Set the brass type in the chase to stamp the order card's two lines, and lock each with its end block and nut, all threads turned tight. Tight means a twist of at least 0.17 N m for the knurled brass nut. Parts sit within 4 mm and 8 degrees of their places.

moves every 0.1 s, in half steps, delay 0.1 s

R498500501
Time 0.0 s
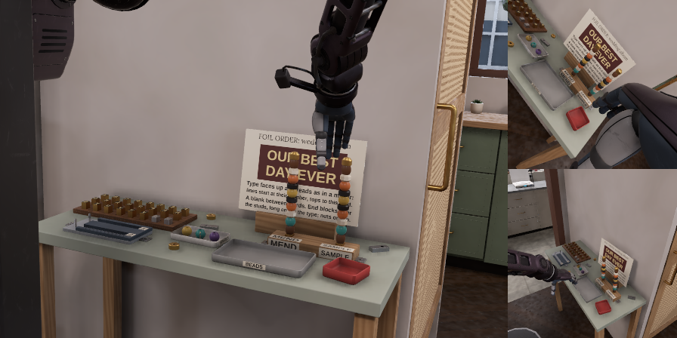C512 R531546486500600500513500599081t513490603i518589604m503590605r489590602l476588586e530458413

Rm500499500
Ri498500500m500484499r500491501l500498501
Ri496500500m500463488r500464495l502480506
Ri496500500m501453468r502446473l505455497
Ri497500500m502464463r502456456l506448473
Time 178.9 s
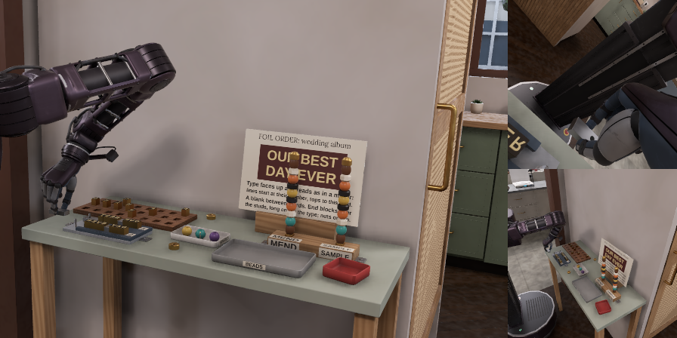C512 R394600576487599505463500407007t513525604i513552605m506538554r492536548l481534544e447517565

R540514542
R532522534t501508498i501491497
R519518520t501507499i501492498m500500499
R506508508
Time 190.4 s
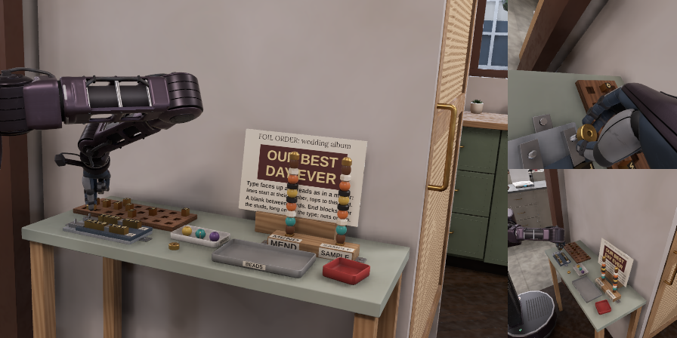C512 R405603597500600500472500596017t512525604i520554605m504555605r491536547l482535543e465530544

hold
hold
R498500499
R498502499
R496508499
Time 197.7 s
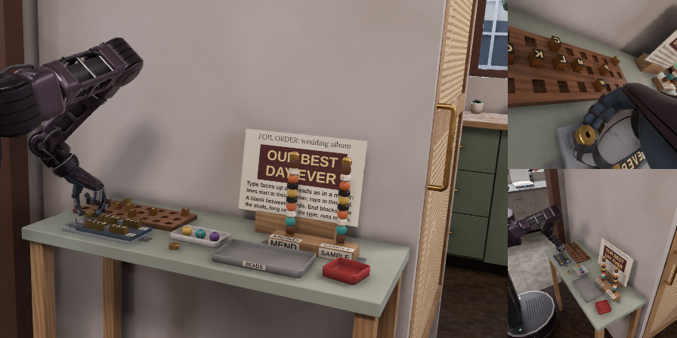C512 R405607597500600499591500541028t512519604i519559605m506559605r492534556l482533550e427516578

R498498499499370502500e605512438
R498500499499372502500e642542409
R501500498501372502500e642554388
R502500499501372502500e616548385
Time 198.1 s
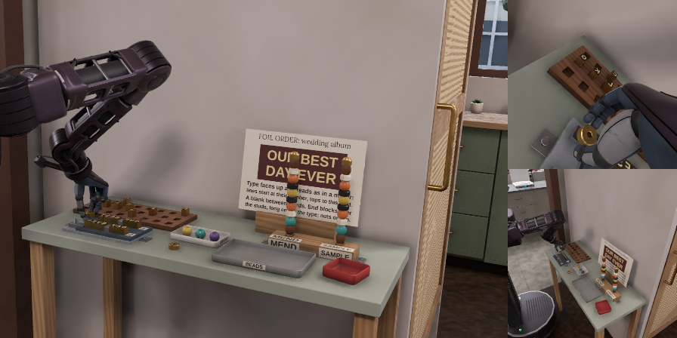C512 R404607597500600498527502596028t512519604i519559605m506559605r492534556l482533550e444516567

R502500501502370501500e582528403
R501500502501378502500e542496441
R499498504503420503500
R500496506503466503500
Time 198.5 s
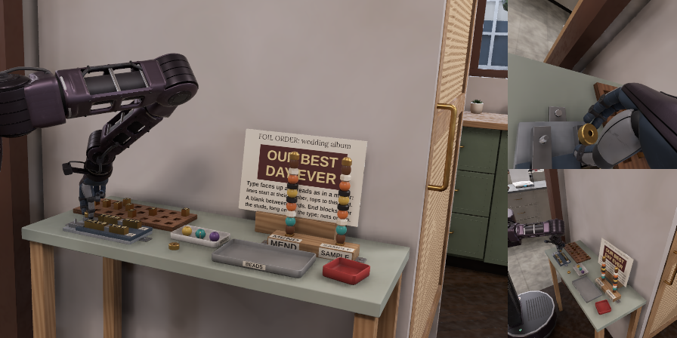C512 R405607597501600499446501584028t512519604i519559605m506559605r492534556l482533550e460522550

hold
hold
hold
hold
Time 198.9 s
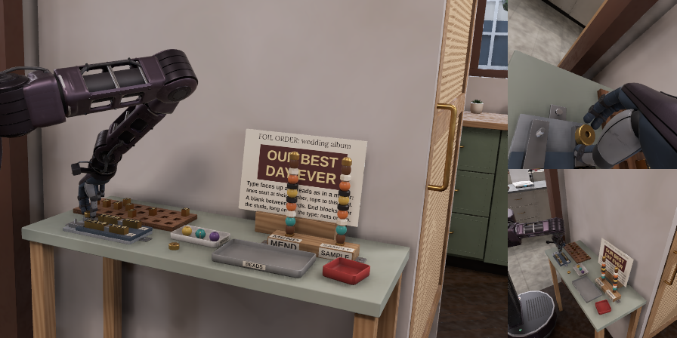C512 R405607597500600500440500580028t512519604i519559605m506559605r492534556l482533550e460520549

R496500501500512500500t500505500i500495500m500495500e512522489
R496500499500530500500e521548477
R499502498498568499500t500505500i500495500m500495500
R498500499498604499500t501505499i500499500m499498499
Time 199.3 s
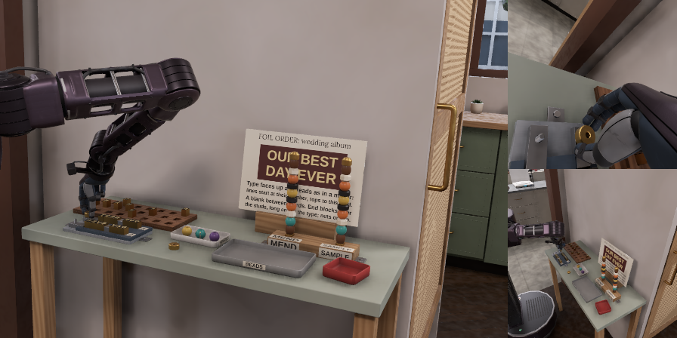C512 R405607597500600500451500587021t512522605i520555605m506555605r492534556l482533550e462524547

R498500499500626500500t502517494i499493497m499493496r500500498l501500498e478584533
R496500501500630500500t504528488i498487495m499486493e446530580
R491500502500620500500t504530486i498484494m499485493r500500497
R495498503501608498500t505531485i498483494m499484493l500500498e371394632
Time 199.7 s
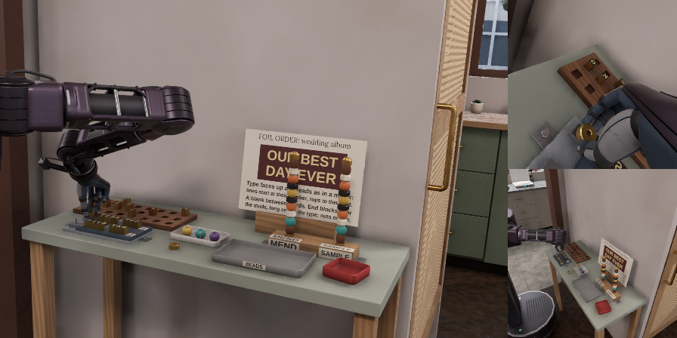C512 R405607597499600499530502595017t512526604i520554605m505555604r492534554l482533548e460537552

R498498501501606496500t506531484i498483493m500483492r500500498e354378619
R501496502500616494500t507529486i497485494m501484493r500500498l500500498e358404591
R501496502499628496500t505527488i497487495m501486494r500500498l501501498e381452560
R501498502501632498500t505524490i497488496m500488495r500500498e412478539
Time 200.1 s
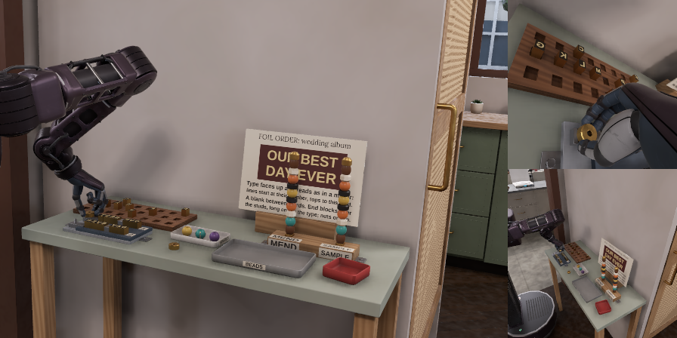C512 R404607597499600500587501550016t511526604i520554605m505555605r492533551l482533546e435520574

R500498500501634498500t504521491i498489496m500490495r500500498l500501498e437490526
R500498500501634498500t504519493i499490497m500490496r500500498e458500517
R500498500501634498500t503517494i499491497m500491496r500501498l500500498e474506511
R500498500500632500500t503518494l500501499e490510506
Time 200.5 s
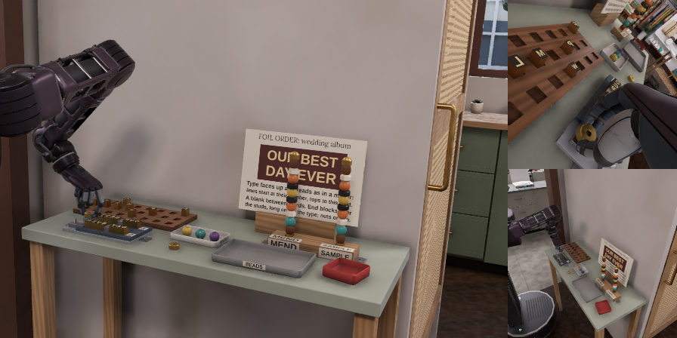C512 R405607598500600500593500463017t512525604i520554605m505554605r492534549l482534544e422517580

R500498500500632500500l500501499e508516500
R500498500500632500500t503519493i498490497r500501499
R500498500500632500500t503521492i498489496m499490496
R498498499500632500500t503522491m499489495
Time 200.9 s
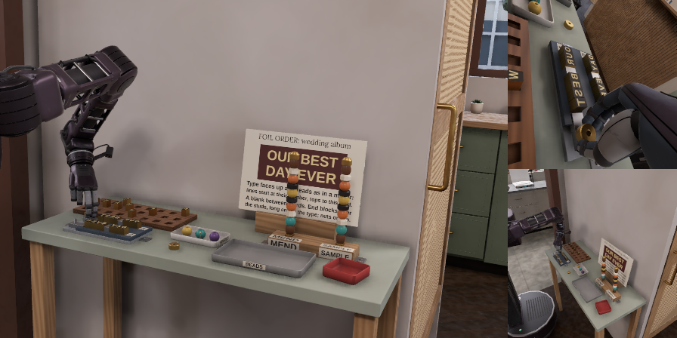C512 R405607598500600500529500404017t512525604i520554605m505555605r492535548l482535543e423520580

R499498498500632500500t504523491i498487496m499488495r499501499
R499498498500630500500t504524490i498487495e594524446
R499498498500630500500e602526433
R499498498500632500500t503523490e601524423
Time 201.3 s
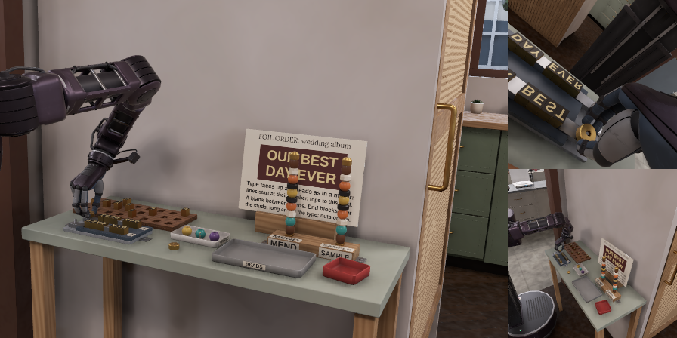C512 R405608598500600500444500417016t513525604i520554605m504554604r491536547l482535543e437524574

R496498499500632500500t503523491
R496498499500630500500
R496498499500632500500e553466432
R496498501500632500500t502522492i498489496m501490496
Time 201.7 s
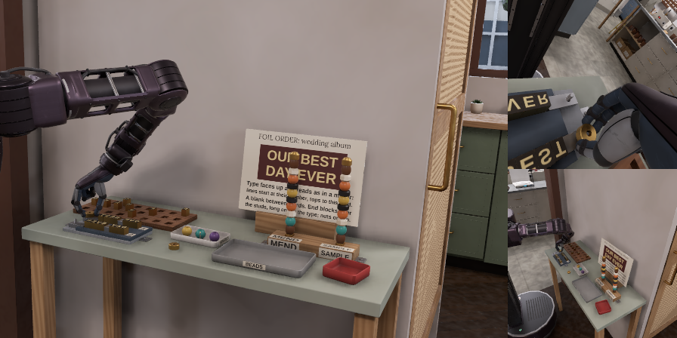C512 R405608597500600499400500491016t513525604i520554605m504554604r491536547l482535543e454525559

R496498501502614501500t502521492
R496498501502568501500m501491496
R498498501502526501500
Rt503520492i498490497
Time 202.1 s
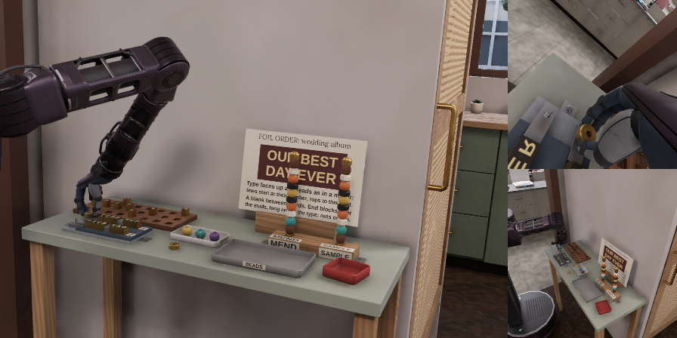C512 R405608597500600500415500552017t511525604i520553604m506554605r491536547l482535543e455514555

hold
hold
hold
R498498501500488500500t502513496i499494498m499494498
R498498501500470500500t500502500i500499500m500499500
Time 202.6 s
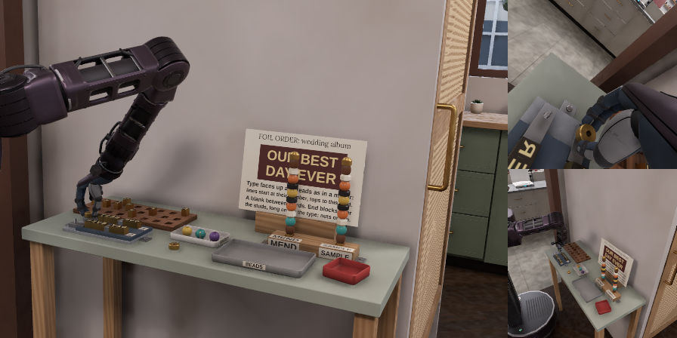C512 R405608597500600500414500552017t511525604i520553605m506554605r491536547l482535543e455514555

R496498501500432500500t500499500i500502500m500502500
R498500501501396498500t499497500i500504500m501504500
R500500500500374500500
R498500499500368500500
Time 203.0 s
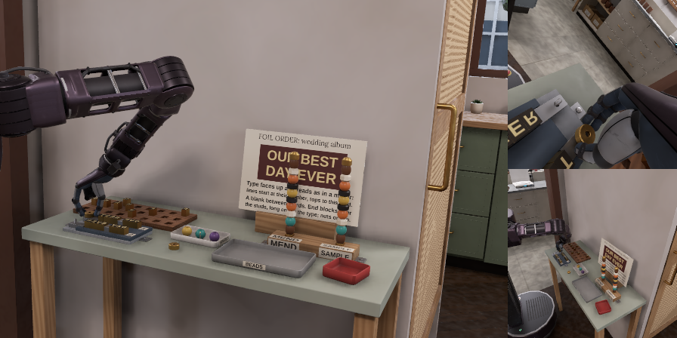C512 R405607597500600500400500504023t512522604i520556605m506557605r491536547l482535543e458523554

R496498499498364499500t500499500m500501500r500500501l500499502
R496500501498366499500t501499500i500501500m499501500r500499503
R496500501498368499500r500498506l501498505e420504569
R496500501500366500500r500500504l500499502e401466572
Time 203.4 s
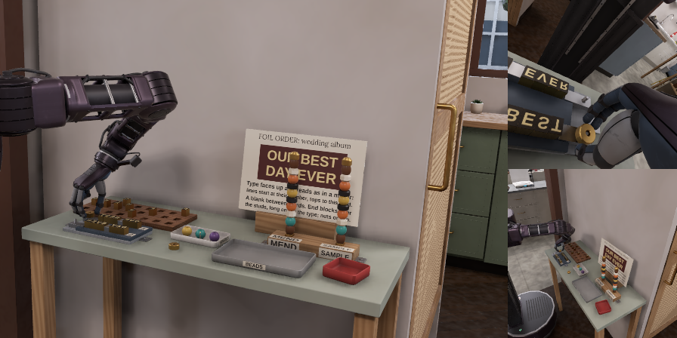C512 R405607598500600500434500425026t512521604i520558605m506559605r491535549l481534545e448531566

R496498499501366498500r500500502l501498503e385438569
R498496499501364498500r500500502l501499502e392434552
R498498499499368498500l501499502e414454534
R501498498499368498500
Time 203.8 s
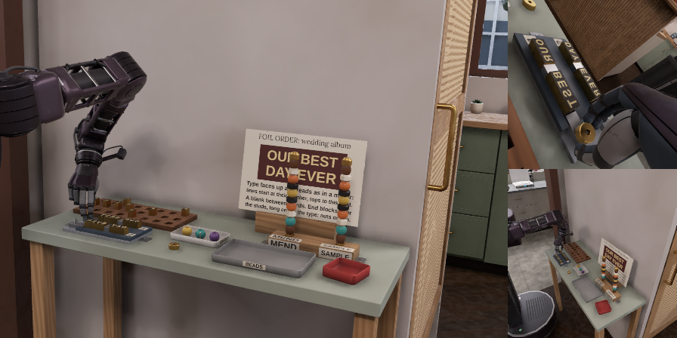C512 R405607598499600500518501402026t512520604i520559605m505559605r491534553l482532548e429523578

R499498498501368498500r500500502l500500501e464474509
R499496498501368498500e487480501
R498498499500368500500e505488495
R498498499500370500500e519492491
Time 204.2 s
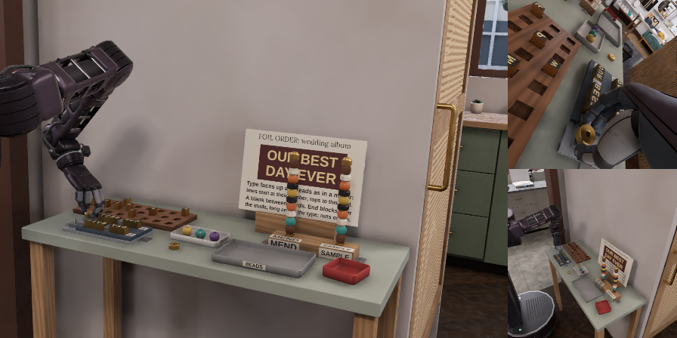C512 R405607598500600500588500453026t512520604i520559605m505559605r491534555l482532549e421518580

R498500499500370500500e535496485
R496500499502370501500t500499501
R498502499502370501500e544480475
R499500498502368501500e562484464
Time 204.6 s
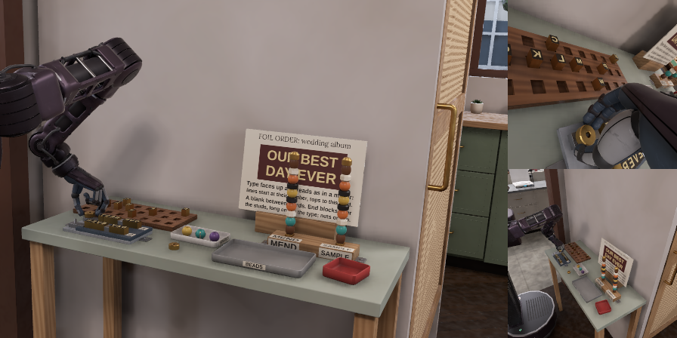C512 R405607598500600499592500539027t512520604i520559605m505559605r491534555l482532550e426516578

R499500498499370502500e604512440
R499500498499370502500e633538413
R501502498501370502500e642554388
R502500499502368501500e621548382
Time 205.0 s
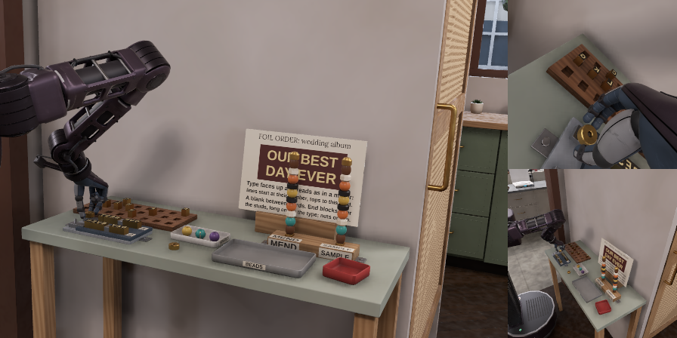C512 R404607597500600499528501596027t512519605i520559605m505559605r491534555l482532550e443517568

R504500501502368501500e584524401
R501498502501378502500e539492444
R499498504501420502500
R498496506501466502500
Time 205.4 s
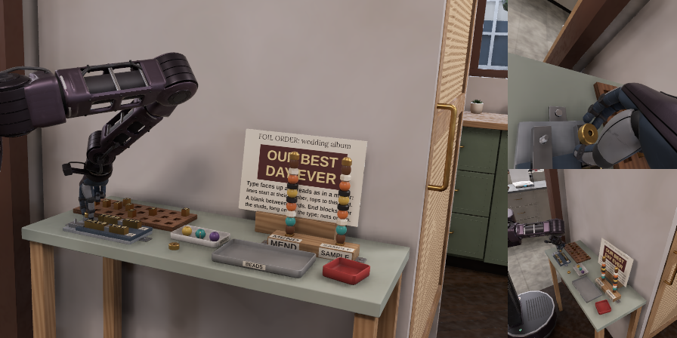C512 R405608597501600499446501584027t512519605i520559605m505559605r491534555l482532550e460521550

R499500502499494502500
hold
hold
hold
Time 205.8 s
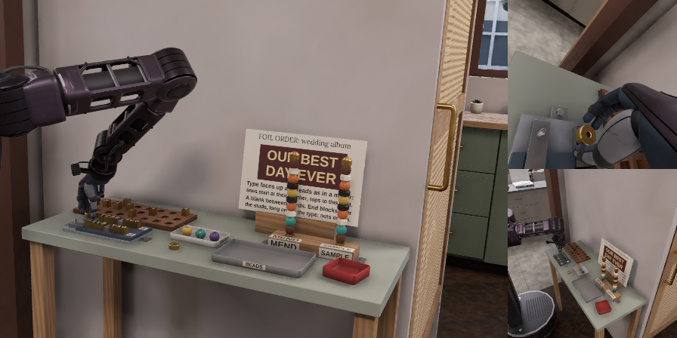C512 R405607597500600500440500580027t512519605i520559605m505559605r491534555l482532550e460519550

hold
R498498501500512500500t500506499i500496500m500496500e515526483
R498500499500530500500
R499500498500568500500t500506500m500496501
R496500499501604498500t501501500i499501500m500501500
